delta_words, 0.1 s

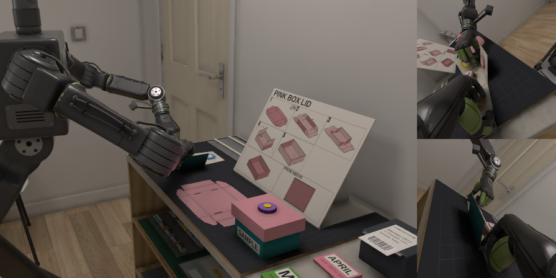R -94 539 1323, 17 88 45, 4 -46 89, 0, tips 21 44 80, 17 48 124, 6 43 74, -10 40 66, -22 39 60. L -160 549 1481, 4 99 -9, -41 10 90, 17, tips 17 -24 108, 17 -67 107, 6 -43 75, -10 -40 66, -21 -39 59. Base. Camera 1362, 0 32 95, 100 0 0

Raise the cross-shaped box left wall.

R left 1 down 11 tipnear 1t500500500i500502501m500500500r500500499l500500501 L right 4 up 18 near 8 tipaway 0 close 14t500497498i500500500m501500500r500500500l500500500 B500500500
